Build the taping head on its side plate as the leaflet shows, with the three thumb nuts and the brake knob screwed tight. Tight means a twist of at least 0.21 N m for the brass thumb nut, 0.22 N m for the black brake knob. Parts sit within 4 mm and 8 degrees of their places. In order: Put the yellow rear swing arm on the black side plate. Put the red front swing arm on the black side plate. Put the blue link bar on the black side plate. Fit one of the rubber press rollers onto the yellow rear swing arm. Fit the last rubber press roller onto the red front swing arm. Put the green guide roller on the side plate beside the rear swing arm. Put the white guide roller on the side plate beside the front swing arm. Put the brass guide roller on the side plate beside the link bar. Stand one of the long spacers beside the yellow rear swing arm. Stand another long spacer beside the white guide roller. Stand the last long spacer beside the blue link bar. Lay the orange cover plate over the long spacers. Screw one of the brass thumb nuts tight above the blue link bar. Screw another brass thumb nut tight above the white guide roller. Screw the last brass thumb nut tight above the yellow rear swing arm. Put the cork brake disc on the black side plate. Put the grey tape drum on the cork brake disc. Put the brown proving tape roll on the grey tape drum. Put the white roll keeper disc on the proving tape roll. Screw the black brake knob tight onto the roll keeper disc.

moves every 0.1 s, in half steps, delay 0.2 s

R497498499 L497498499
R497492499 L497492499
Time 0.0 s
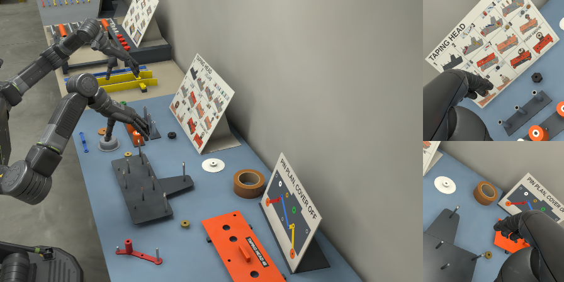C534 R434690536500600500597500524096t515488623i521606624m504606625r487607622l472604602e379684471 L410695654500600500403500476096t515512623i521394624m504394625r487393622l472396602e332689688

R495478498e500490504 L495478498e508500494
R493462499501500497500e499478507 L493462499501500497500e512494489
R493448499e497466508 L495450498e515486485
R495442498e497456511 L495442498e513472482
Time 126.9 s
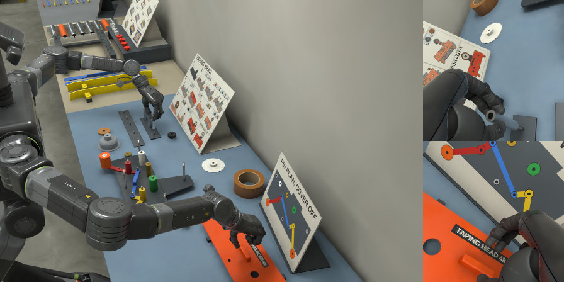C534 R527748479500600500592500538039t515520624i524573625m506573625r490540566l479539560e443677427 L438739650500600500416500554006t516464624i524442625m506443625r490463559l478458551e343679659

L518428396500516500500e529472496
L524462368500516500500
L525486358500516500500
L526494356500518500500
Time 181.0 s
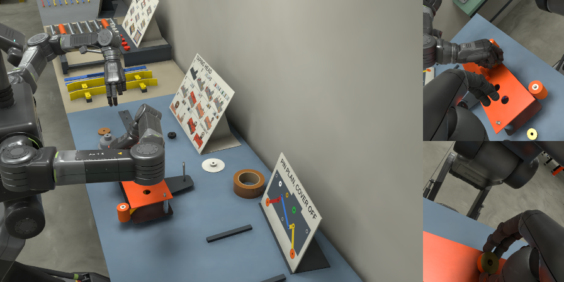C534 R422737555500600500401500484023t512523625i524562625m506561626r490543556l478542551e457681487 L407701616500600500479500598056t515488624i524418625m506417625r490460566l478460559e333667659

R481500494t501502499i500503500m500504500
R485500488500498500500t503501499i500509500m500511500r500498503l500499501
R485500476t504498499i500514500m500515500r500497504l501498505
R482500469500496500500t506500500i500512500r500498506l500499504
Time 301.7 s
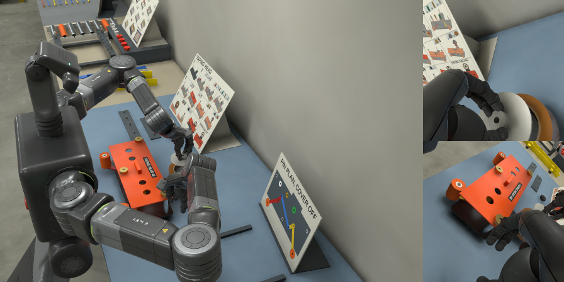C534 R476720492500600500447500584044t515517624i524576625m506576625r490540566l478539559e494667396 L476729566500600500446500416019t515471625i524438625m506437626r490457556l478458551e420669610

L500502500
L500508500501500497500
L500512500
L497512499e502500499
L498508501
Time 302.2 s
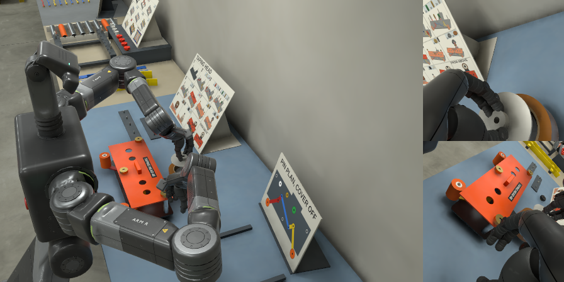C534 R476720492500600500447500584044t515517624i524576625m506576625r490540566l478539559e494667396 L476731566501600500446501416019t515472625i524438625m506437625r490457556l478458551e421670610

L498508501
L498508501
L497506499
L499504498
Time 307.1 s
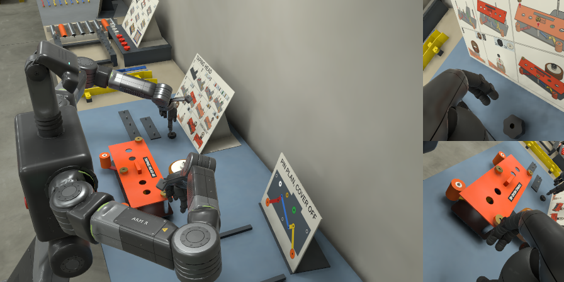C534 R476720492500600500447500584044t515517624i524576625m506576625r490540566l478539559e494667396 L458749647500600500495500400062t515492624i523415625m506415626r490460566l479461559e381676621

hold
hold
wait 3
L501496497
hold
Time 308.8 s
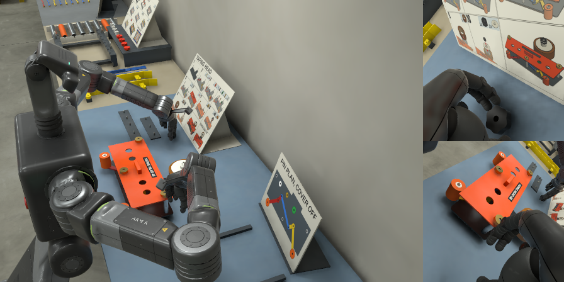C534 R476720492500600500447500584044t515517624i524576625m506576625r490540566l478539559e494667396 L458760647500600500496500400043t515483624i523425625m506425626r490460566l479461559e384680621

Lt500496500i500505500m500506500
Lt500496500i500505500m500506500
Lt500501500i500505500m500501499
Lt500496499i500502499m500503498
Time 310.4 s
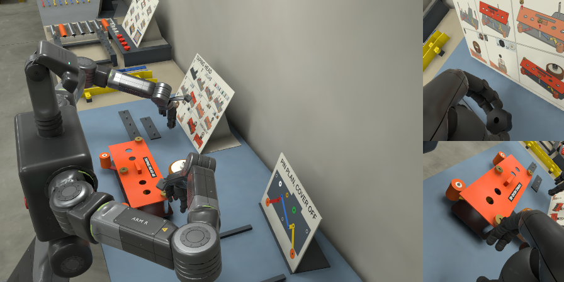C534 R476720492500600500447500584044t515517624i524576625m506576625r490540566l478539559e494667396 L458743647500600500494500400029t515478624i524433625m506434626r490459558l479459552e380676621

L524432386500524500500e513480500
L530466363501526502500e531488499
L532490355499526503500r500499499e549490499
L535498351498526501500e566492497
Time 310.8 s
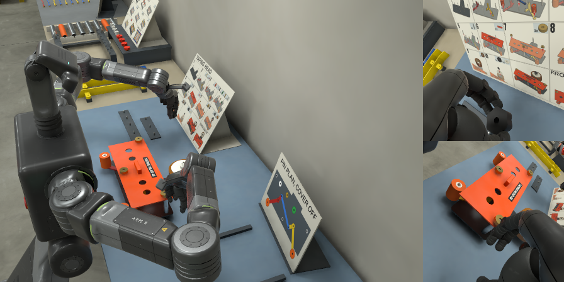C534 R476720492500600500447500584044t515517624i524576625m506576625r490540566l478539559e494667396 L461726634501600500482500402029t516478624i524433625m506434626r490459557l478458551e378671621

L532500353498526501500e577492492
L532500353500526500500e588492488
L529500361500524500500e593494483
L528500373498522501500e592494477
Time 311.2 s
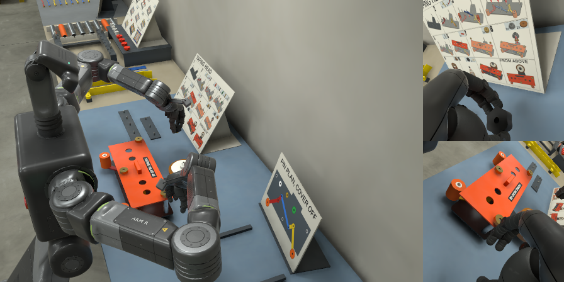C534 R476720492500600500447500584044t515517624i524576625m506576625r490540566l478539559e494667396 L468725602500600500462500407029t516478624i524433625m506434626r490458556l478458551e390669621

L525498388498520501500e585490472
L520498404498516501500
L515500420500512500500
L511506438
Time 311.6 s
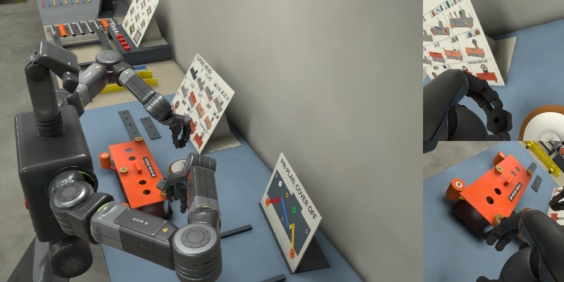C534 R476720492500600500446500584044t515517624i524576625m506576625r490540566l478539559e494667396 L473725580500600500451500413029t516478624i524433625m506434626r490458556l478458551e408667616

L509510457
L505514475
L501512488
hold
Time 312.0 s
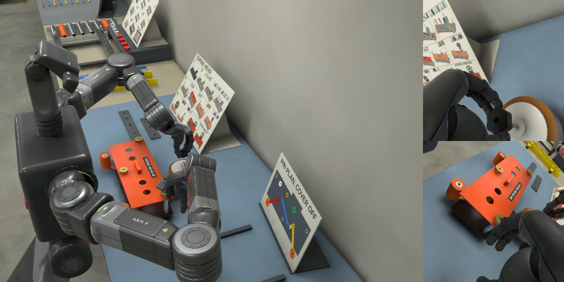C534 R476720492500600500446500584044t515517624i524576625m506576625r490540566l478539559e494667396 L476727566500600501446500416029t516478624i524433625m506434626r490458556l478458551e419668611

hold
hold
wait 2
L496500502
hold
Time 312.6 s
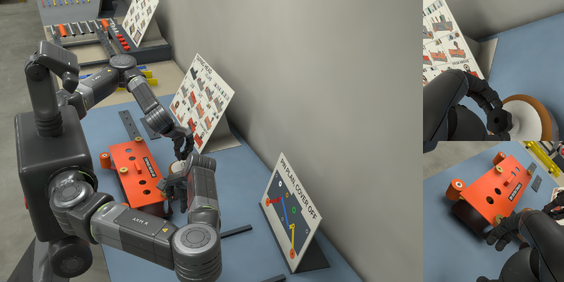C534 R476720492500600500447500584044t515517624i524576625m506576625r490540566l478539559e494667396 L476728565500600500446500416029t516478624i524433625m506434626r490458556l478458551e421669610

hold
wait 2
L499502503498500501500
L500506504
L500508504499500503500
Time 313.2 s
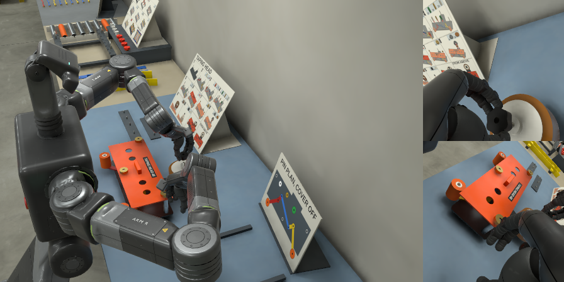C534 R476720492500600500447500585044t515517624i524576625m506576625r490540566l478539559e494667396 L476729566500600500446500416029t516478624i524433625m506434626r490458556l478458551e421669610

L499510503
L498510501
L498510501
L497508499
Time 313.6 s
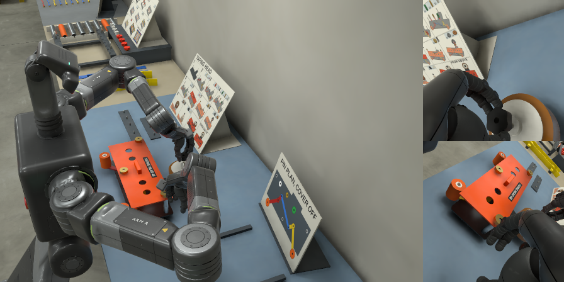C534 R476720492500600500447500584044t515517624i524576625m506576625r490540566l478539559e494667396 L476730566498600500446499416029t516478624i524433625m506434626r490458556l478458551e420670610

L497508499
L497506499
L500506500
L500506500t500482495m500508497r500499499
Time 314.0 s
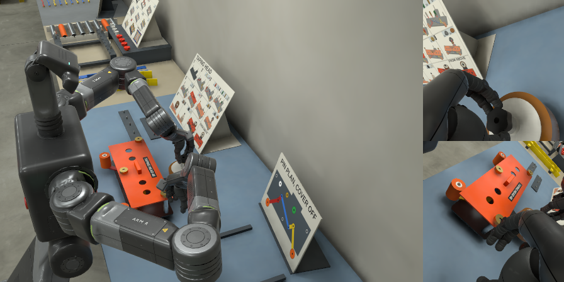C534 R476720492500600500447500584044t515517624i524576625m506576625r490540566l478539559e494667396 L476733566498600500446499416029t516478624i524433625m506434626r490458556l478458551e420671610

L497508499
L497510499
L497510499500504500500
L498498501500500500500
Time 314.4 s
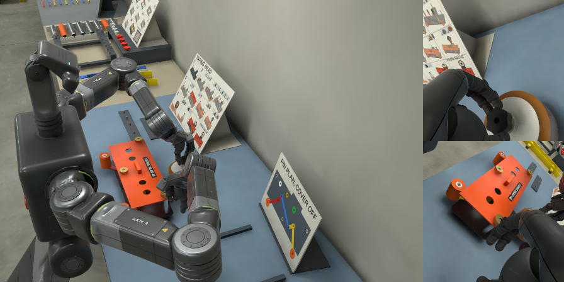C534 R476720492500600500447500584044t515517624i524576625m506576625r490540566l478539559e494667396 L476734566498600500446499416029t515478624i524433625m507434626r490457556l478458551e421672610

hold
hold
hold
hold
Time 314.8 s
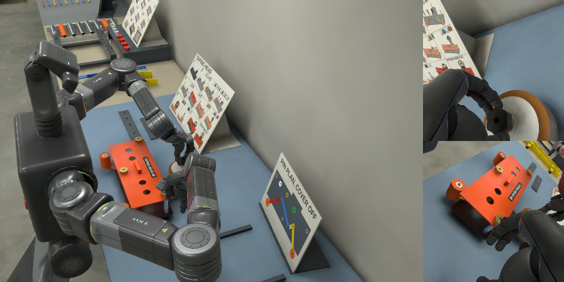C534 R476720492500600500447500584044t515517624i524576625m506576625r490540566l478539559e494667396 L476735566498600500446499416029t515478624i524434625m507434625r490457556l478458551e421672610

hold
L498498501500544500500
L497498499500582500500
L497498499500570500500e435492531
L497498499499532498500
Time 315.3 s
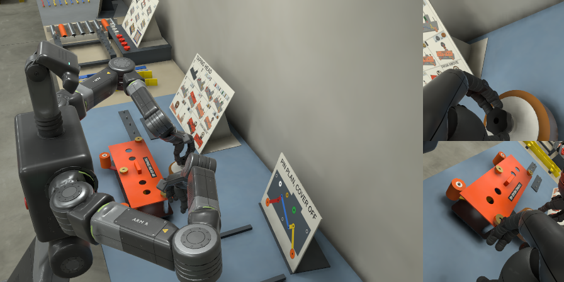C534 R476720491500600500446500584044t515517624i524576625m506576625r490540566l478539559e494667396 L476735566498600500432499426029t515478624i524434625m507434625r490457556l478458551e419672611

hold
L497498499500502500500
hold
hold
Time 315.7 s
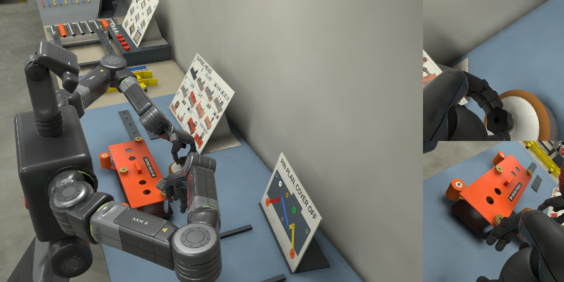C534 R476720492500600500447500585044t515517624i524576625m506576625r490540566l478539559e494667396 L476735566499600500418499443029t516478624i524433625m507434625r490457556l478458551e410671615

hold
L501498502t500491499i499504499m500504499
L504500503t499500500i500501500m500501500
L507500505499500498500t500501500i500499500m500499500
L513500507498500496500i500498500m500498500
L514500509t500500499i500497500m500497500
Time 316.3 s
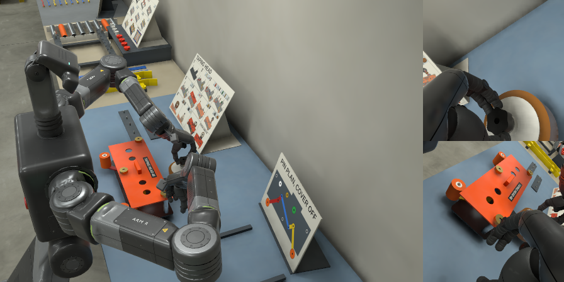C534 R476720492500600500447500584044t515517624i524576625m506576625r490540566l478539559e494667396 L477735566498600501417499444030t516480624i524433625m507435625r490457556l478458551e410671615

L510500511t500499499i500496500m500496500
L504500521t500502500i500490500m500489500r500502504l501502502
L500500534t500501500i500490500m500489500r500501504l500501503
L508500541t498499500r500502507l500502506
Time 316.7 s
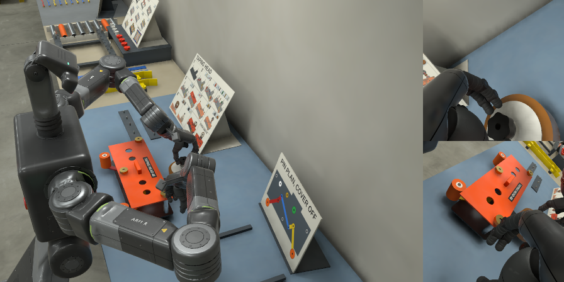C534 R476720492500600500446500584044t515517624i524576625m506576625r490540566l478539559e494667396 L478735567500600500417500444042t516488624i524430625m507432625r490457556l478458551e410672615

L518500535t498495500
L532498522t498492500r500500503l500500503e511494494
L540498504t501490500r500500502l501500502
L541498483t504489501r500500502
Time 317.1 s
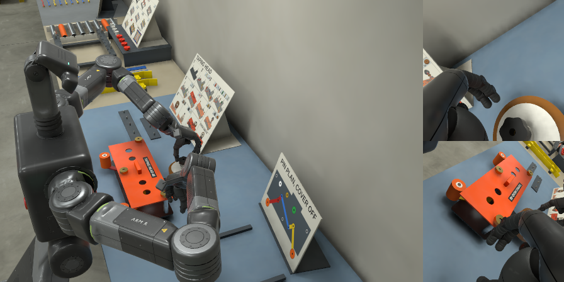C534 R476720492500600500446500584044t515517624i524576625m506576625r490540566l478539559e494667396 L480735574499600500417499444060t514495624i524421625m507421625r490460563l478461557e406672617

L532498465t509490501
L514498454r500500502l500500501
L496500450t513503501
L476502458t511509501
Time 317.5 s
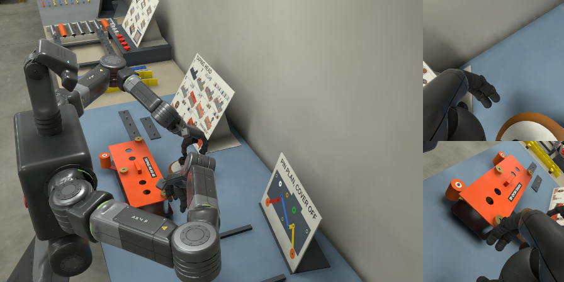C534 R476720492500600500446500584044t515517624i524576625m506576625r490540566l478539559e494666396 L486735574500600500417500444045t506481623i524421625m507421625r490459565l479461559e411671615

L462502475t506513501
L458500497t501513501e479498511
L461500516t498509500e467496515
L473500530t496506500e463494515
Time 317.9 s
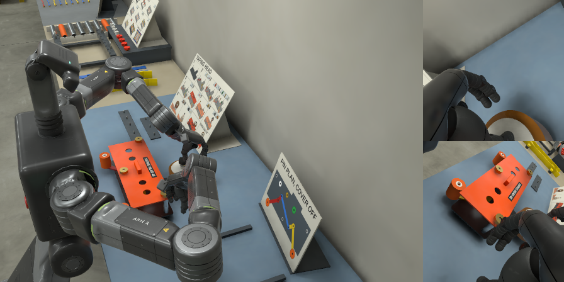C534 R476720491500600500447500585044t515517624i524576625m506576625r490540566l478539559e494666396 L484735566500600500417500444047t522483624i524421625m507421625r490459566l479461559e414672614

L485498537t495503500
L504498538t494499500
L519498533t494496500
L532498517t496493500
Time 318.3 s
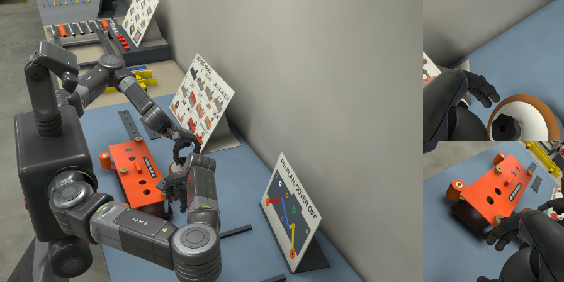C534 R476720492500600500447500585044t515517624i524576625m506576625r490540566l478539559e494667396 L478735569500600500417500444058t520494624i524421625m507421625r490459566l479461559e407671616

L539498502t499491500
L538498482t502489501
L533496467t508489501
L517496455t512491501
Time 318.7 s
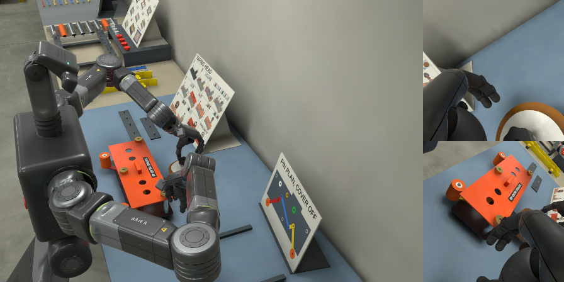C534 R476720492500600500446500584044t515517624i524576625m506576625r490540566l478539559e494667396 L483735575499600500417499444060t507495623i524421625m507421625r490459566l479461559e407671616

L500500448t514497501
L479502455t514506502
L463504468t512514502
L455504492t506517502e485500506
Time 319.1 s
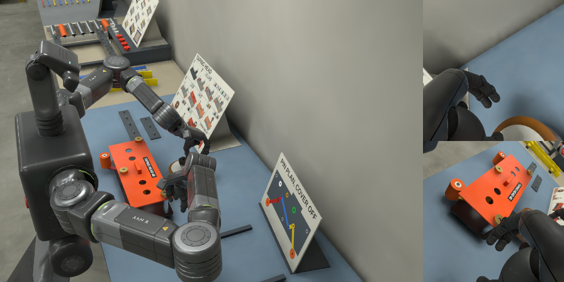C534 R476720492500600500446500584044t515517624i524576625m506576625r490540566l478539559e494667396 L487735570500600500417500444037t510473622i524421625m507421625r490459566l479461559e414672614

L456502511t500516501e469498514
L474498516t497509500e476494510
hold
Lt494497500
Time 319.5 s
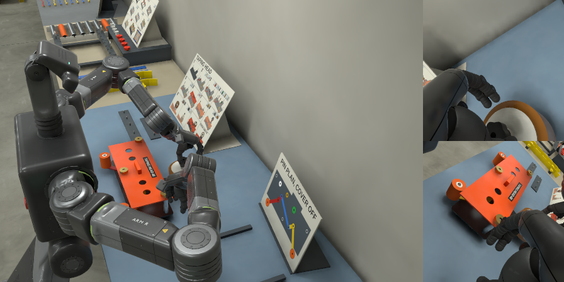C534 R476720491500600500447500585044t515517624i524576625m506576625r490540566l478539559e494666396 L480735567500600500417500444054t523489625i524421625m507421625r490459566l479461559e412672615

Lt495494500
Lt496493500
Lt497493500
L497498504t498493500
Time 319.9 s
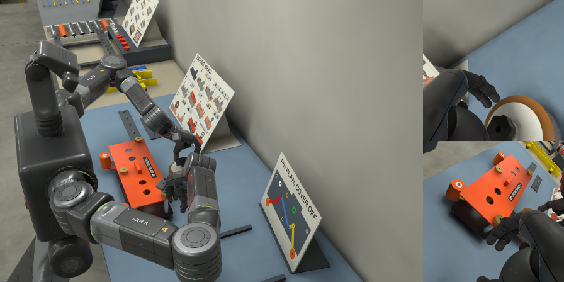C534 R476720492500600500447500584044t515517624i524576625m506576625r490540566l478539559e494667396 L479735568500600500417500444056t518492625i524421625m507421625r490459566l479461559e410671615

L496498518t498492500
L497498533t497492499
L508498541t497491499
L521498536t498489499
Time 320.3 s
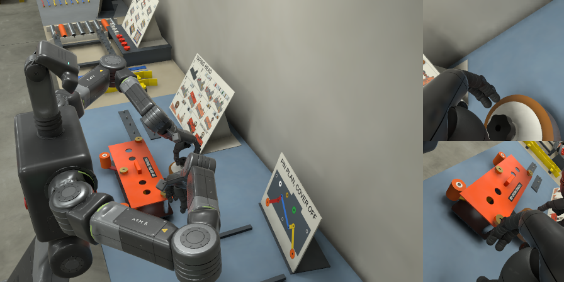C534 R476720491500600500447500584044t515517624i524576625m506576625r490540566l478539559e494667396 L478735568500600500417500444054t516490625i524421625m507421625r490459566l479461559e409671616

L534498523t500489499
L540498504t503490499
L538498482t506492500
L530498466t507495500
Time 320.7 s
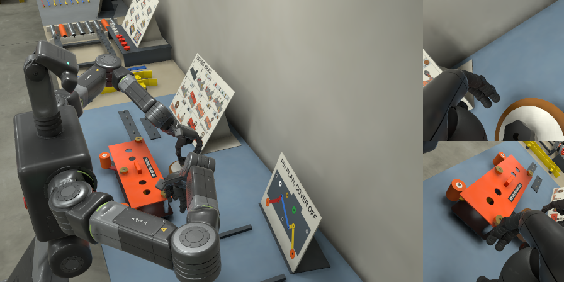C534 R476720492500600500446500584044t515517624i524576625m506576625r490540566l478539559e494667396 L481735575500600500417500444050t510486624i524421625m507421625r490459566l479461559e406672617

L512498458t508501501
L495500455t508506501
L476500463t506509502e516498492
L463502476t503511502e498496501
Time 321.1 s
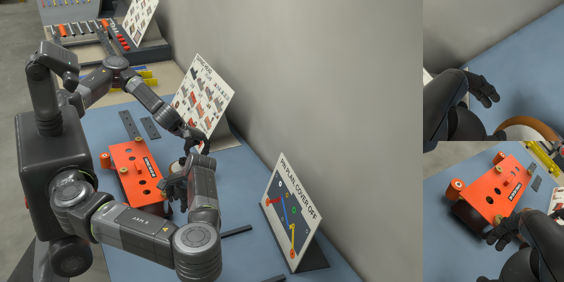C534 R476720492500600500447500585044t515517624i524576625m506576625r490540566l478539559e494667396 L487735571500600500417500444039t513474623i524421625m507421625r490459566l479461559e413672614

L459500499t499511501
L461500516t496510500
L471500531t494507500
L483500541
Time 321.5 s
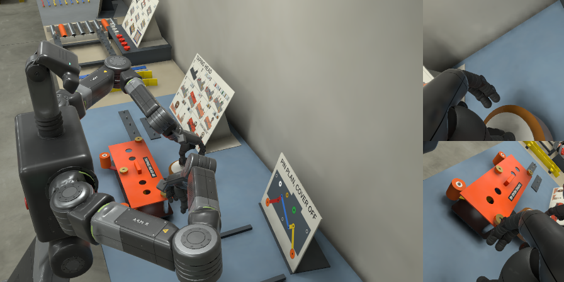C534 R476720491500600500447500585044t515517624i524576625m506576625r490540566l478539559e494667396 L482735566500600500417500444048t522483625i524421625m507421625r490459566l479461559e414671614

L502500542t492499500
L518498535t492494500
L533498521t494491500
L540498504t498489500
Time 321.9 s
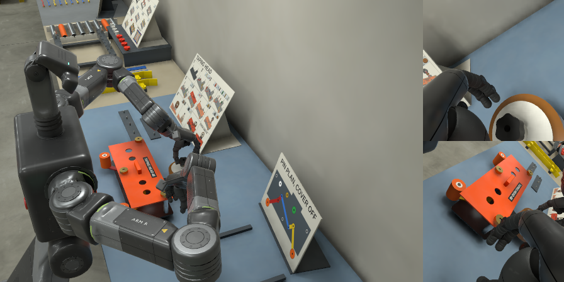C534 R476720491500600500447500584044t515517624i524576625m506576625r490540566l478539559e494667396 L478735572500600500417500444060t518495624i524421625m507421625r490459566l479461559e406672617

L539498484t502488500
L531498468t508489500e543496482
L516498458t511493501e537492485
L497500452t511500501
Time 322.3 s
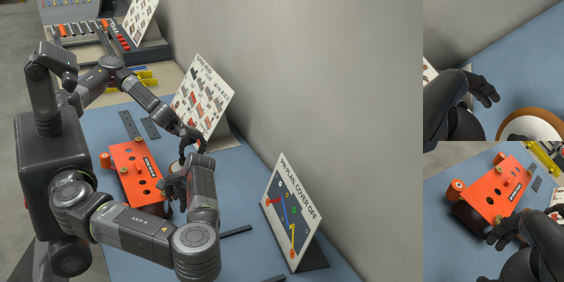C534 R476720492500600500446500584044t515517624i524576625m506576625r490540566l478539559e494667396 L484736574499600500417500444052t503487623i524421625m507421625r490459566l479461559e409672616

L477502460t511507502
L462502475t509512502
L455502496t504515502
L458502515t498515501
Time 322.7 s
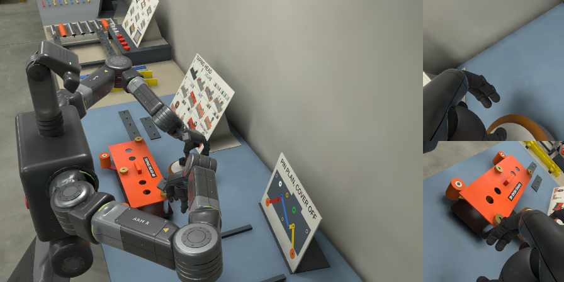C534 R477721492500600500447500585044t515517624i524576625m506576625r490540566l478539559e494667396 L486735567500600500417500444037t516472623i524421625m507421625r490459566l479461559e415671613

L469500532t496510500
L483500541t494506500
L503500541t493501500
L520498535t493496500
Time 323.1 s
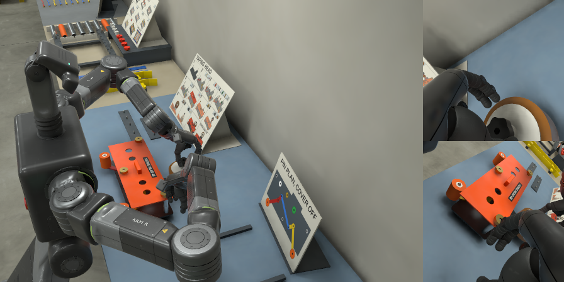C534 R476720491500600500447500585044t515517624i524576625m506576625r490540566l478539559e494667396 L479735568500600500417500444055t523491625i524421625m507421625r490459566l479461559e410672616

L533498521t494492500
L540498504t497488500
L539498484t501487500e541494483
L533496467t507486500
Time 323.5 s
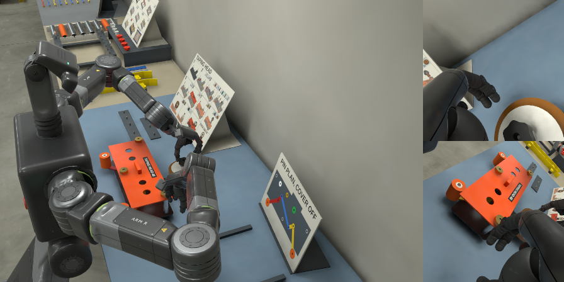C534 R476720492500600500446500584044t515517624i524576625m506576625r490540566l478539559e494667396 L480736574500600500417499444062t514497624i524421625m507421625r490459566l479461559e406672617

L518496457t512490501
L501498450t512497501
L478500457t512505502
L463502472t509511502
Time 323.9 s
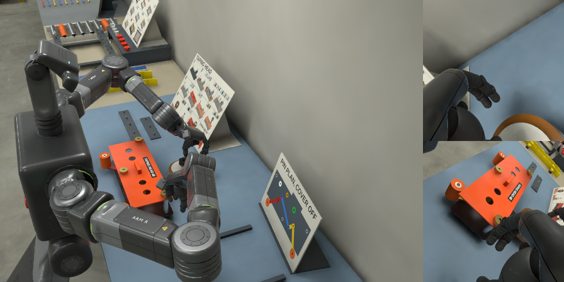C534 R476720492500600500446500584044t515517624i524576625m506576625r490540566l478539559e494667396 L487735572500600500417500444040t507476622i524421625m507421625r490459566l479461559e413671614

L454502494t505514502
L456502514t499514502
L467500533t496510501
L484500542t495507500e460496514
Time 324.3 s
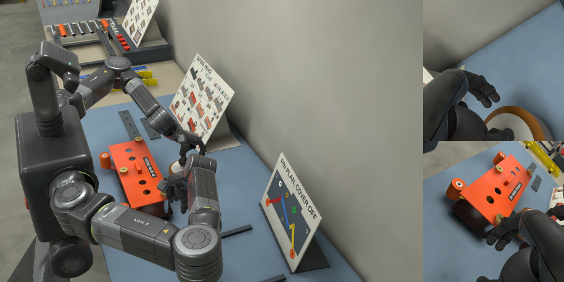C534 R476720491500600500447500585044t515517624i524576625m506576625r490540566l478539559e494667396 L482735566500600500417500444045t523480624i524421625m507421625r490459566l479461559e413672614

L504500543t494501500e472492510
L521498536t493497500
L535498520t494493500
L545496504t496489500
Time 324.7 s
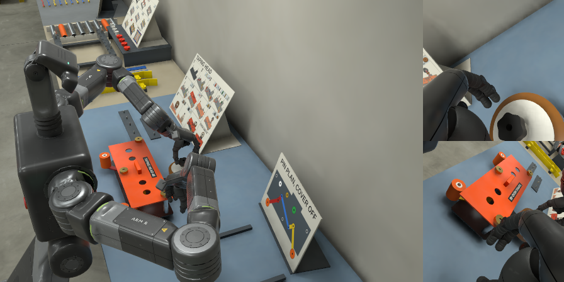C534 R476720492500600500447500584044t515517624i524576625m506576625r490540566l478539559e494667396 L478736572500600500417500444060t520495625i524421625m507421625r490459566l479461559e406671617

L543496482t500487500
L536496465t506487500
L518496452t512488500
L504496446t517491501
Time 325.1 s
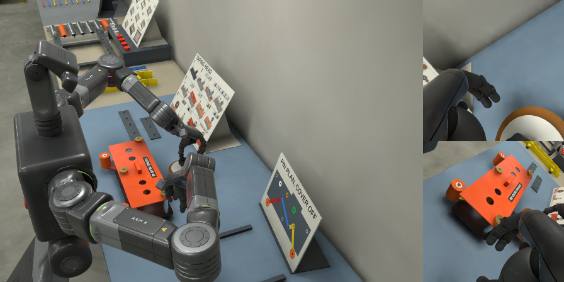C534 R476720492500600500446500584044t515517624i524576625m506576625r490540566l478539559e494667396 L484736575499600500417499444056t504492623i524421625m507421625r490459566l479461559e409671616

L481500451t518500502
L463502468t513509502e500500500
L453500493t506511502e481498507
L456498516t501511501e464496517
